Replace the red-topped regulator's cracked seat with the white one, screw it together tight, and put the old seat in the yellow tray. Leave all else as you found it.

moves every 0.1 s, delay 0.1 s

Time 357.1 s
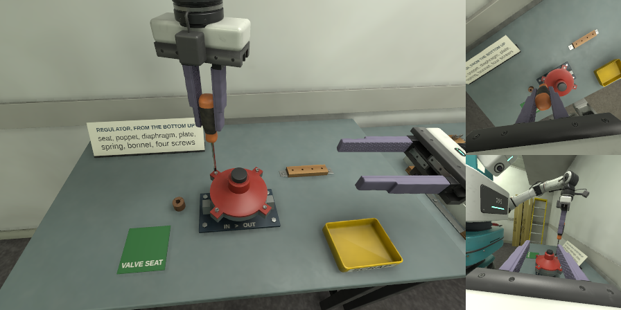C545 R548560306400500500500500600071e631567233 L490560330500600500598500480029e429489287 E500546

L501500499500442500500
L501500499500443500500e510486490
L501500499500443500500
L500501500500446500500
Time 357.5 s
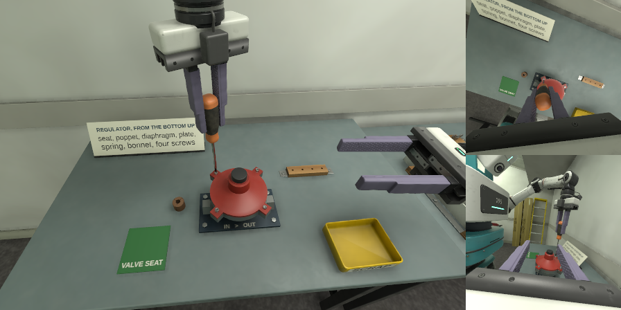C546 R548560306400500500500500600071e631567233 L490560330500600500578500563029e432484283 E500546

L500505500500466500500
L500507500
hold
L500503500500500500500
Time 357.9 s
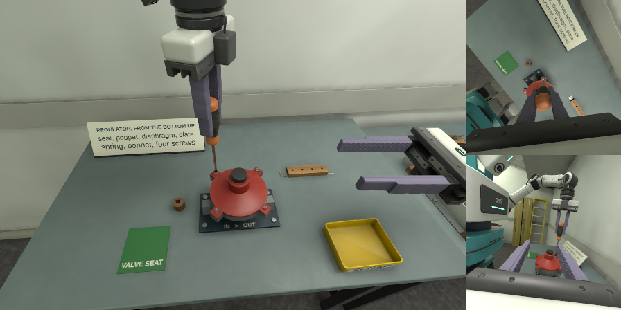C545 R548560307400500500500500600071e631567233 L490561330500600500536500593029e435481281 E500546

hold
hold
L500503500500525500500
L499503501500550500500
